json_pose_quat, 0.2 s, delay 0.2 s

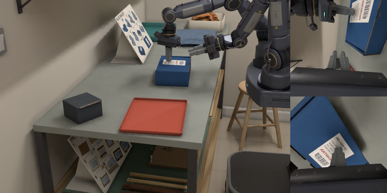R 576 38 925, 0 0 -100, 88 -48 0, 0. L 455 161 1002, 95 2 -31, -31 -1 -95, 10. Base. Camera 352 1898 1540, 17 -90 -40, -98 -18 -2
{"right": {"position": [0.576, 0.038, 0.925], "rotation": [0.001, 0.859, 0.511, 0.000], "gripper": 0.000}, "left": {"position": [0.455, 0.161, 1.002], "rotation": [0.421, -0.579, 0.565, -0.410], "gripper": 0.010}, "base": [0.000, 0.000, 0.000]}

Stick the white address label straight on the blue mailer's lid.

{"right": {"position": [0.549, 0.037, 0.916], "rotation": [0.001, 0.859, 0.511, 0.001]}, "left": {"position": [0.457, 0.204, 1.017], "rotation": [0.423, -0.578, 0.565, -0.410]}}
